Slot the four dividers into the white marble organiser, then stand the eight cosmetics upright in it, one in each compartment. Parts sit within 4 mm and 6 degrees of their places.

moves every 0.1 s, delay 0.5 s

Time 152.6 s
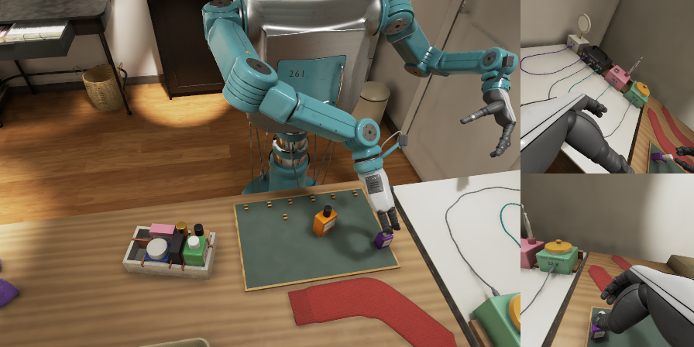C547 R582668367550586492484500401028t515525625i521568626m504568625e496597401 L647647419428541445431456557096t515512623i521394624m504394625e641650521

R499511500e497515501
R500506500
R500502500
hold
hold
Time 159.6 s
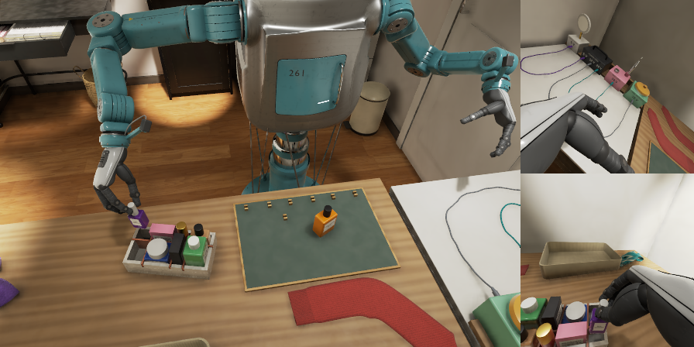C547 R427658367541587471445498416009t516536625i521561627m503558626e400605471 L647647419428541445431456557096t515512623i521394624m504394625e641650521

R500510500
R500512500e500496492
R500515500e500493490
R500516500e501496489
R500514500
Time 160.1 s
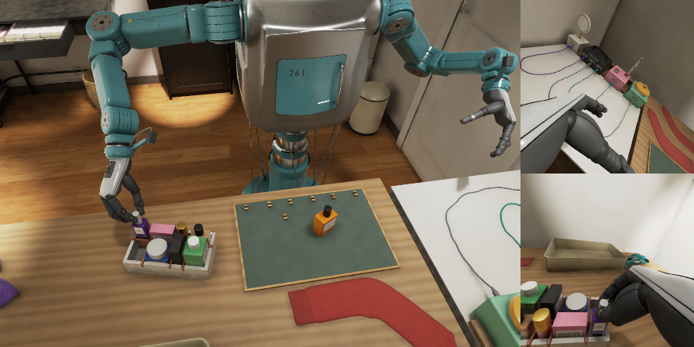C547 R427667367539587471450494414009t516536625i521561627m503558626e400604469 L647647419428541445431456557096t515512623i521394624m504394625e641649521

R500512500
R500509500
R500507500
R500504500
R500502500
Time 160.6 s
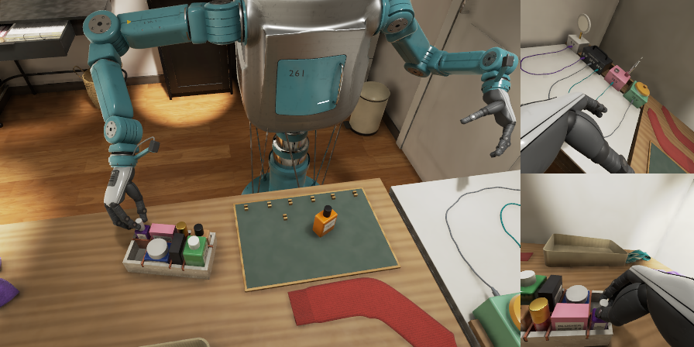C547 R427674367539587470449494414009t516536625i521561627m503558626e400602465 L647647419428541445431456557096t515512623i521394624m504394625e641650521

hold
hold
Rt499501500i500498500m501499500
Rt499500500i500499500m500499500
R500499500t500499500i500501500m500501500
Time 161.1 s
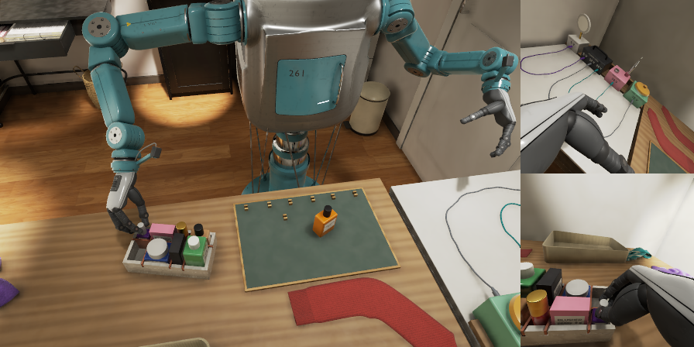C547 R427677367539587470449494414009t516536625i521561627m503558626e400602463 L647647419428541445431456557096t515512623i521394624m504394625e641650521

Rt500499500i500502500m500502500
Rt500498499i500503499m500503499
R500499500t500498499i500503499m500503499
R500494500t500493499i500507499m500507499
R501487500t500489500i500509499m500510500
R504478500500501500500t500491500i500506499m501508500
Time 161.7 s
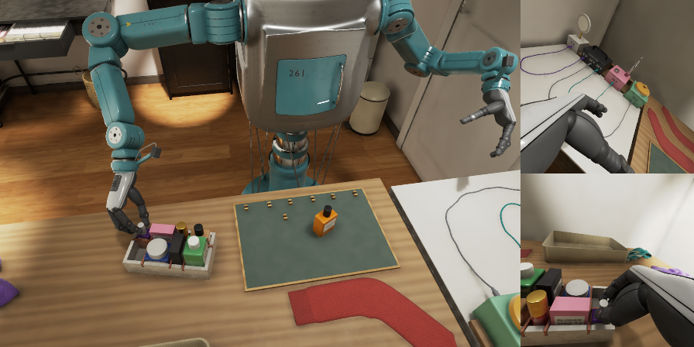C547 R427677367539587470449494414012t516534625i521562627m503560626e400602463 L647647419428541445431456557096t515512623i521394624m504394625e641650521

R510471500501502500500
R523470498501505500500
R536474497501508500500
R546483496500510500500
R550493497500511499500
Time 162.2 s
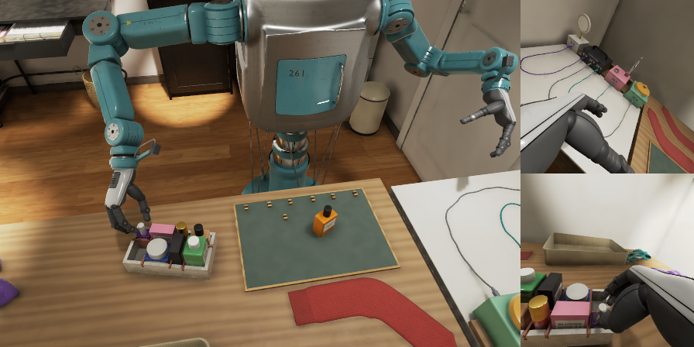C547 R428672367539587470449494414032t516524624i521571625m503570625e400602465 L647647419428541445431456557096t515512623i521394624m504394625e641650521

R552498498500511499500
R553500499501511499500
R554500500501512500500
R553500501501512500500
R553500502501512499500
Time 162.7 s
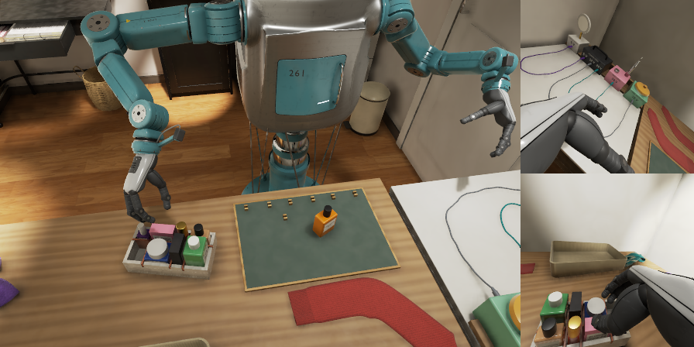C547 R450660366534587465435495424034t516522624i521571625m504571625e402600456 L647647419428541445431456557096t515512623i521394624m504394625e641650521

R553500503501512499500
R553500504501512499500e556500449
R553499505501512499500
R553499507500512500500e563500462
R553500508501512500500e568491468
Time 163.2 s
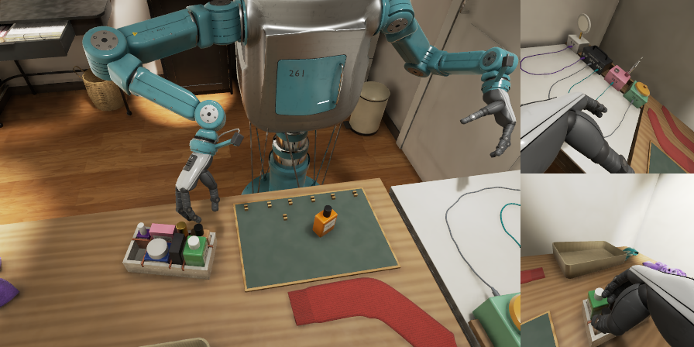C547 R475660366528587460422496438034t516522624i521571625m504571625e417597425 L647647419428541445431456557096t515512623i521394624m504394625e641650521

R553500508501511499500e570485476
R552499509500511499500e567494485
R552499510500512499500
R552500512501512499500
R550501512500511499500
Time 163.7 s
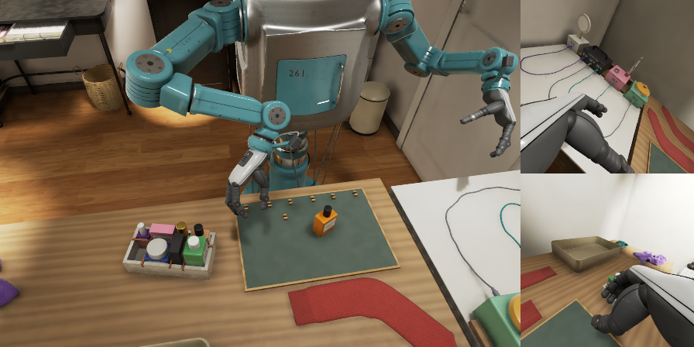C547 R506660369518588455409498459034t516522624i521571625m504571625e450596403 L647647419428541445431456557096t515512623i521394624m504394625e641650521

R547501512500510499500
R540503511500508499500
R532506509500506499500
R521509506500504499500
R511509503500503500500
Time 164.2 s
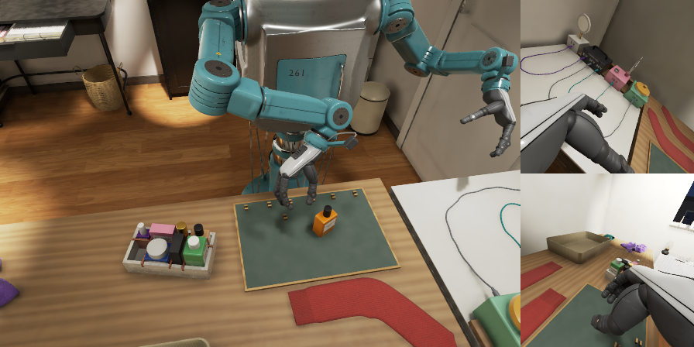C547 R530660374510588453403499478034t516522624i521571625m504571625e483599399 L647647419428541445431456557096t515512623i521394624m504394625e641649521

R504506501e505508502
hold
hold
hold
R500507500
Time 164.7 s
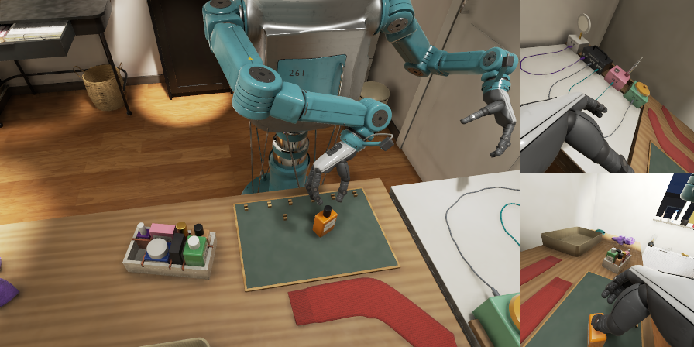C547 R545663378505588452401500489034t516522624i521571625m504571625e500604403 L647647419428541445431456557096t515512623i521394624m504394625e641649521

R501515499e500513502
R501518499500499500500e499520503
R500518500e498520503
R499515500e498516503
R500512500e499512503
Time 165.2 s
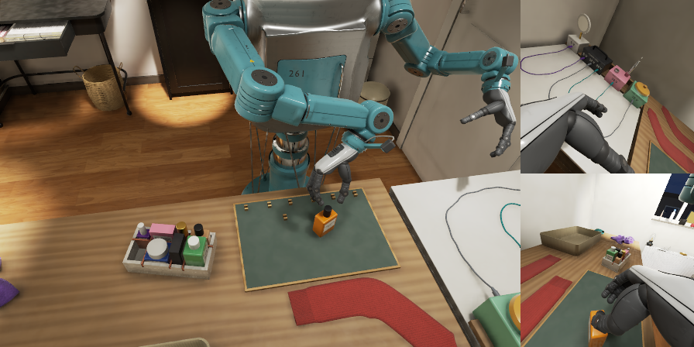C547 R545665378505588452401500489034t516522624i521571625m504571625e501605403 L647647419428541445431456557096t515512623i521394624m504394625e641650521

R500506500e499508502
Re499503500
hold
hold
Rt500508500i500496500m500495500
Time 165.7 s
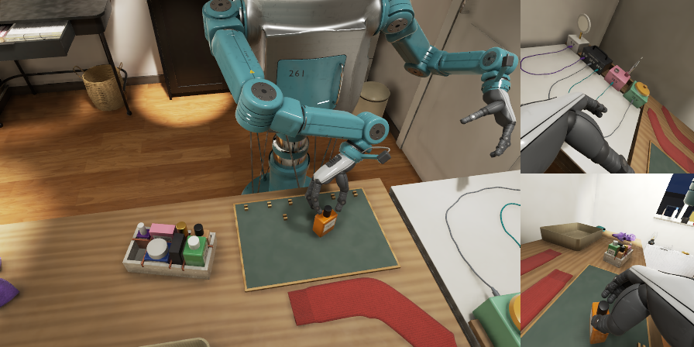C547 R545673378506588452401500488034t516522624i521571625m504571625e500614405 L647647419428541445431456557096t515512623i521394624m504394625e641649521

Rt500507501i501496501m500496501
Rt500507501i501496501m500496501
Rt501508500i500496501m500496501
Ri500496500m500495500
Ri500495500m500494499
Rt500506498i500494499m500493498
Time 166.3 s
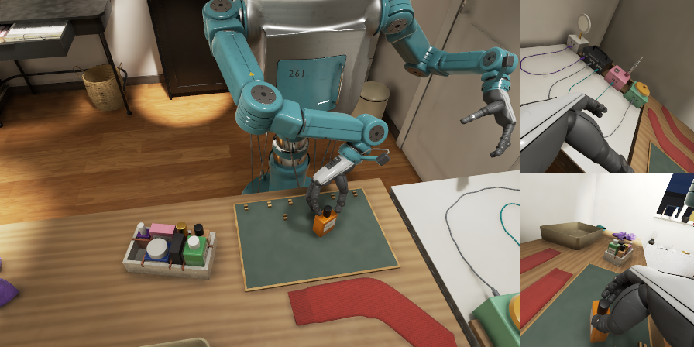C547 R545674378506588452401500488028t516526624i521569625m504569625e500615405 L647647419428541445431456557096t515512623i521394624m504394625e641650521

Ri499494499m500493498
Rt499506498i499494499m500493498
Rt499509498i499494499m500493498
Rt499512497i499493498m500493498
Rt499514496i499492497m500493497
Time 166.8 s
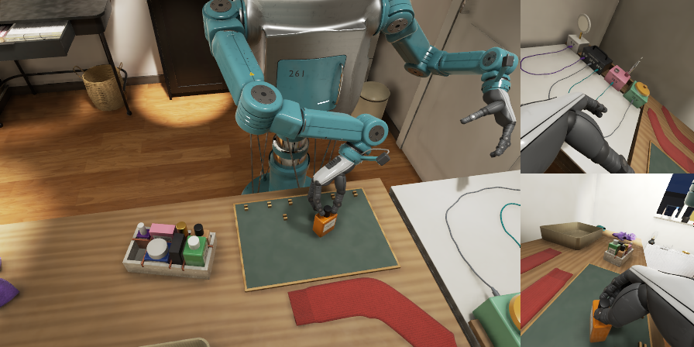C547 R545674378506588452401500488015t517533625i522563626m504562626e500615405 L647647419428541445431456557096t515512623i521394624m504394625e641650521

R500499500i500492497m501492496
R498493499e497492498
R494486499500499500500e493485495
R485480497499497500500e483477490
R476476496500495500500e473468487
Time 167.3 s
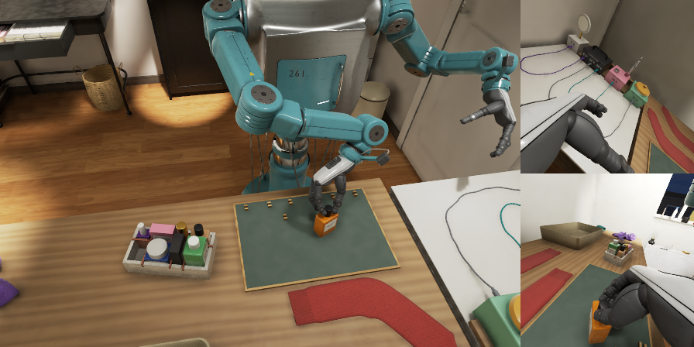C547 R545674378506588452401500488013t516532625i521560626m503560626e500615405 L647647419428541445431456557096t515512623i521394624m504394625e641650521

R465476493500493500500e466457488
R456478491500491500500e457451491
R450480491500491500500e451453496
R449481491501491500500e448458502
R449481490501490500500e443468507
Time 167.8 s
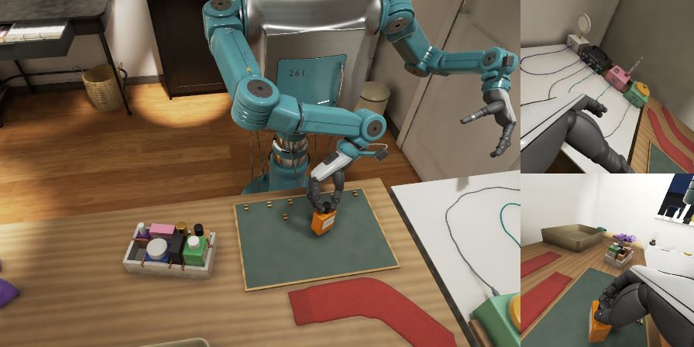C547 R541668377508587452401500485013t515532625i521559626m504560626e494606401 L647647419428541445431456557096t515512623i521394624m504394625e641650521

R449481490500490501500e439476512
R449481490500490501500e434485518
R450480490500490500500e434491524
R449483491500490501500e435494531
R449482490500490501500e435497539
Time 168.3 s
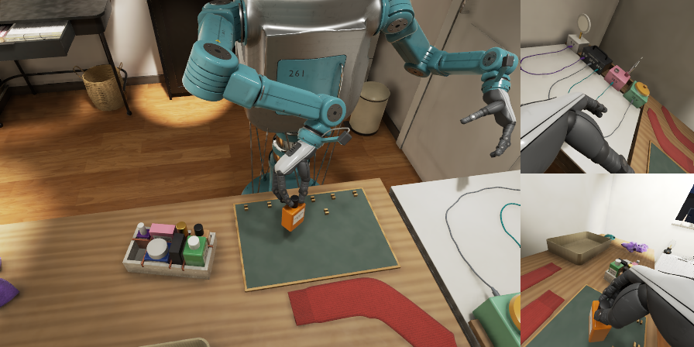C547 R517656373516587454405501469013t515532625i521559625m504560626e467583400 L647647419428541445431456557096t515512623i521394624m504394625e641650521

R449481490500490500500e436509546
R449481490500491500500e441517550
R449481489499490500500e448522554
R448482490500490500500e458524554
R448481490500490501500
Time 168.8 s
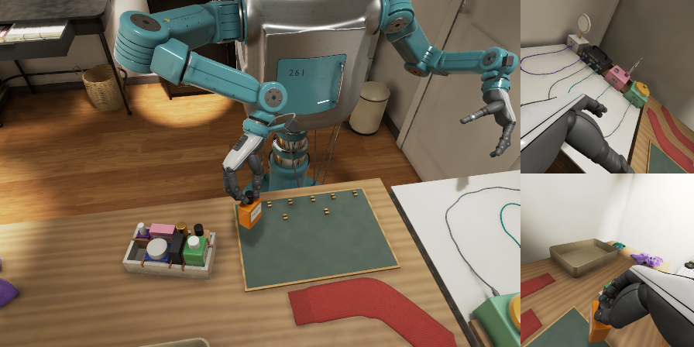C547 R490647367524587458413500451013t515532625i521559625m504560626e432578415 L647647419428541445431456557096t515512623i521394624m504394625e641649521

R449481490500490501500
R449482490500490500500
R449483490500490500500
R448487490499490501500
R450496490499490501500
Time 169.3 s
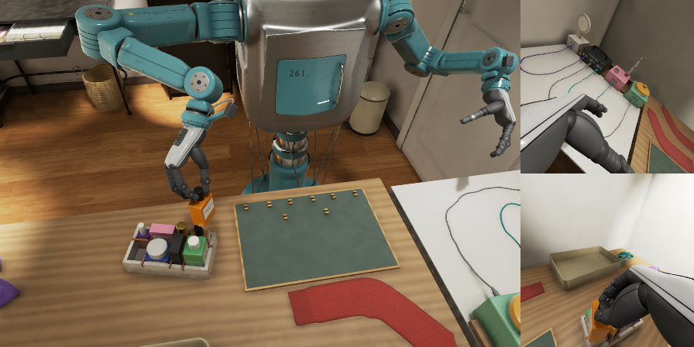C547 R463637362532587463423501436013t515532625i521559625m504560626e407589442 L647647419428541445431456557096t515512623i521394624m504394625e641650521

R461517492500492500500
R474537495500494500500
R487547498
R496547500
R500540500
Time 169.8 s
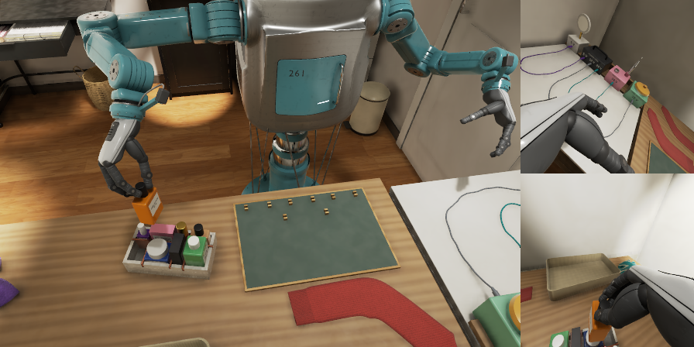C547 R436629357538587469437500423013t515532625i521559625m504560626e401598457 L647647419428541445431456557096t515512623i521394624m504394625e641650521

R501532500
R501521500
R500513501
R500506500
R500502500
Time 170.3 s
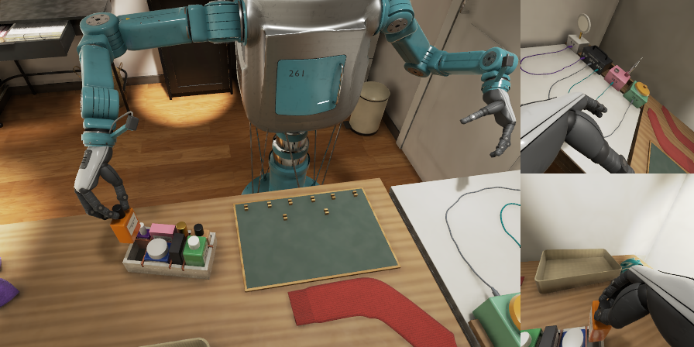C547 R426651355540587472442501418013t515532625i522559625m504560626e401600459 L647647419428541445431456557096t515512623i521394624m504394625e641650521

hold
R500500500
hold
hold
hold
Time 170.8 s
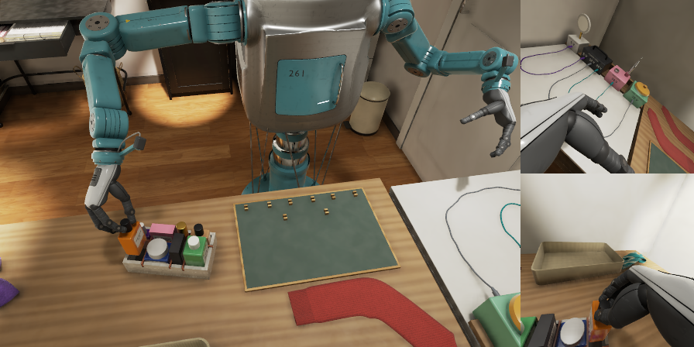C547 R426658355540587472442500418013t515532625i522559625m504560626e401600457 L647647419428541445431456557096t515512623i521394624m504394625e641650521

R501506500502499502500
R501512499504498504500
R501514499
R500514499
R500514500
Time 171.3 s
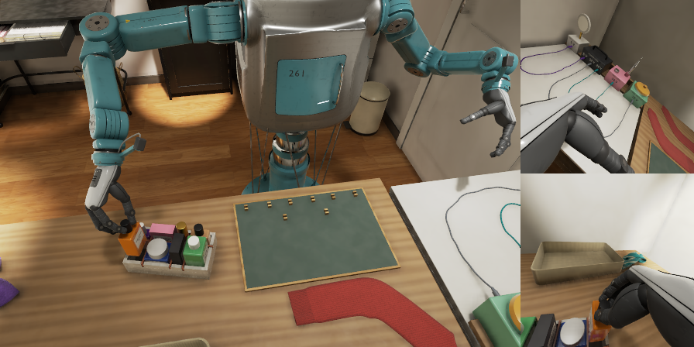C547 R426658355540587472442501418013t515532625i522559625m504560626e401600457 L647647419428541445431456557096t515512623i521394624m504394625e641650521

R500515500
R499515500
R500514500
R500511500
R500509500
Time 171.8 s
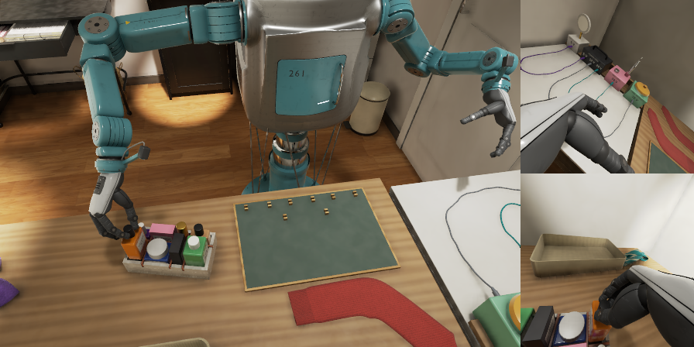C547 R426665355537590476444501417013t515532625i522559625m504560626e402599453 L647647419428541445431456557096t515512623i521394624m504394625e641650521

R500506500
R500504501
R500502501
hold
R500500500
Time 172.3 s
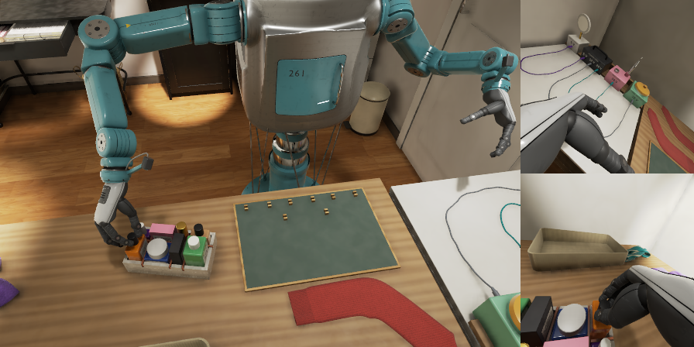C547 R426672355537590476444501417013t515532625i522559625m504560626e403599450 L647647419428541445431456557096t515512623i521394624m504394625e641650521

hold
Rt499503499i500499500m500494497
Rt500501500i500499500m500498499
Rt500501500i500501500m500501500
Rt500500499i500501500m500502501
Rt500499500i500502500m500502500
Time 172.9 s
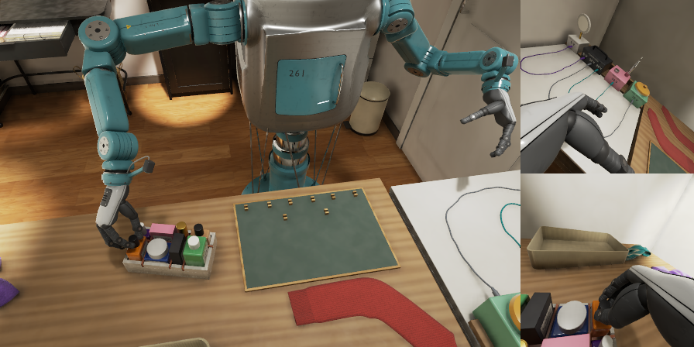C547 R426674355537590476444501417013t515532625i522559625m504560626e404599450 L647647419428541445431456557096t515512623i521394624m504394625e641650521

R500499500t500498500i500502500m500502500
R500498500t500495500i500505500m500506500
R499493501t500491499i499512499m500510499
R498486502t500488499i499516499m500514499
R495477504t500485499i500516499m500515499
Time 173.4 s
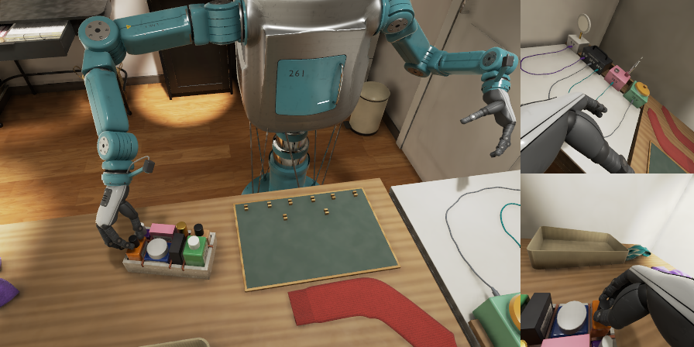C547 R426674355537590476444501417017t515530625i522561626m504562626e403599450 L647647419428541445431456557096t515512623i521394624m504394625e641650521

R491470508t500484500i500516500m500516500
R485465513t500483500i500516500m500517500
R479463518t500483500i500516500m500517500
R476464522t500484499i500516499m500517500
R475466523t500487498i500511499m500513500
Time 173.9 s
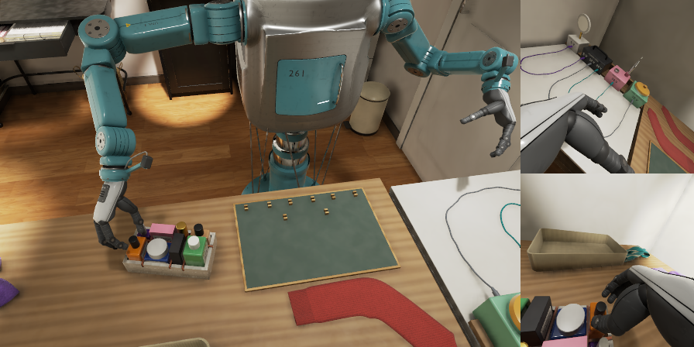C547 R425668355537590476443501418046t515517624i521578625m504577625e402600453 L647647419428541445431456557096t515512623i521394624m504394625e641650521

R477471520i500506499
R481477516
R487484511t500499500
R491489508
R495494504
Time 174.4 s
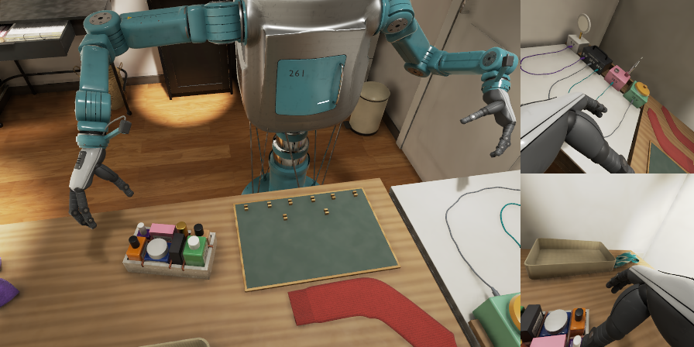C547 R414649365537590476443501418096t515491624i521604625m504604625e400603470 L647647419428541445431456557096t515512623i521394624m504394625e641650521

hold
hold
hold
hold
hold
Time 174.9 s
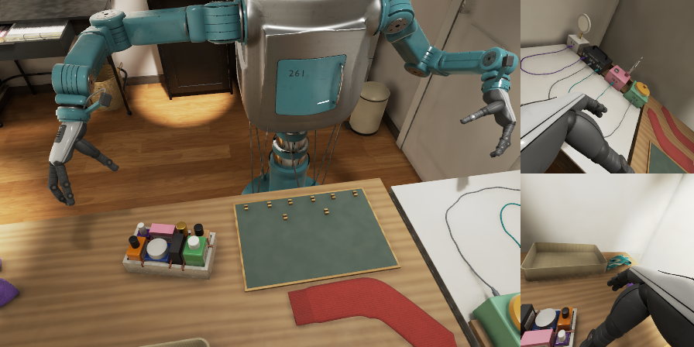C547 R408641371537590476444501417096t515488623i521606624m504606625e400604476 L647647419428541445431456557096t515512623i521394624m504394625e641650521

hold
hold
hold
hold
hold
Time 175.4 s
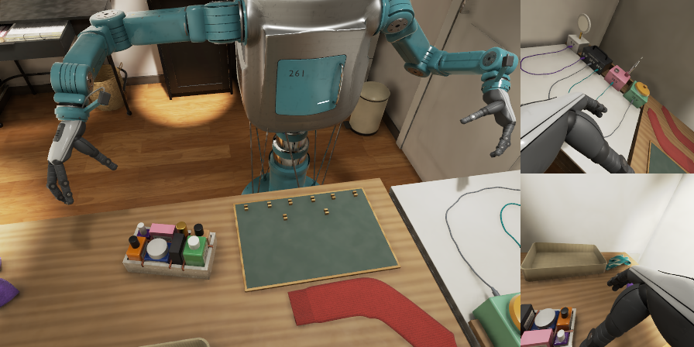C547 R408641371537590476444501417096t515488623i521606624m504606625e400604476 L647647419428541445431456557096t515512623i521394624m504394625e641650521

hold
hold
hold
hold
hold
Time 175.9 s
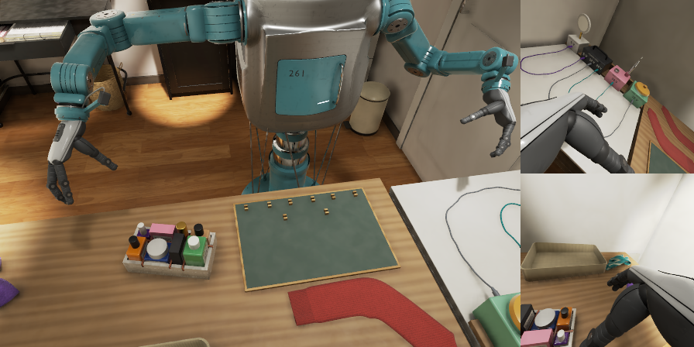C547 R408641371537590476444501417096t515488623i521606624m504606625e400604476 L647647419428541445431456557096t515512623i521394624m504394625e641650521

done
